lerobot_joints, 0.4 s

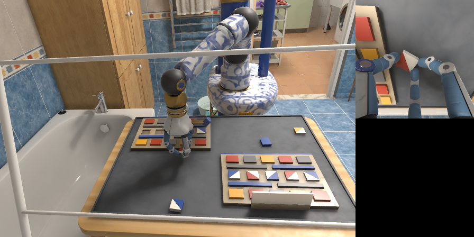R joints -4 53 -47 77 40 67 -19, 576 -212 59, 1 1 -100, 88 -47 0, 30, tips 0 -39 146, 13 7 146, -12 7 146. Torso joints 471. Base. Camera 1231 -101 593, -84 -14 -52, -12 99 -8
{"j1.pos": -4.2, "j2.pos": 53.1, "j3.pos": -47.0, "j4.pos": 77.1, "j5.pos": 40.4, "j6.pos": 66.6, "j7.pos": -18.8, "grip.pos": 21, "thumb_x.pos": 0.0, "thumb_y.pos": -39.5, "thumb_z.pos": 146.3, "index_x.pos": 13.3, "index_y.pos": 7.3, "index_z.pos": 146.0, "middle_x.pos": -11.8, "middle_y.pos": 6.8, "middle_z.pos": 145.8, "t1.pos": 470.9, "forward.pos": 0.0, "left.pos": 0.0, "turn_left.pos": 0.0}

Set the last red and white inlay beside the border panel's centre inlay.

{"j1.pos": 3.2, "j2.pos": 43.0, "j3.pos": -38.7, "j4.pos": 90.2, "j5.pos": 30.7, "j6.pos": 57.3, "j7.pos": -71.0, "grip.pos": 10, "thumb_x.pos": 0.0, "thumb_y.pos": -34.7, "thumb_z.pos": 145.3, "index_x.pos": 11.6, "index_y.pos": 2.9, "index_z.pos": 144.7, "middle_x.pos": -10.9, "middle_y.pos": 4.6, "middle_z.pos": 144.9, "t1.pos": 470.8, "forward.pos": 0.0, "left.pos": 0.0, "turn_left.pos": 0.0}
